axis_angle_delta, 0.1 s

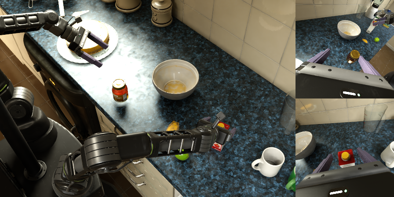R 603 -380 129, 72 23 -65, 31 -95 1, 93. L 462 191 189, 48 -58 -66, -73 -68 6, 110. Camera -67 -825 1281, 37 50 -78, 76 -64 -5

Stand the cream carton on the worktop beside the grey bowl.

right position: -0.2 -0.1 -1.5; rotation: 0.93 0.36 -0.05 0.6
left position: 0.0 0.0 0.0
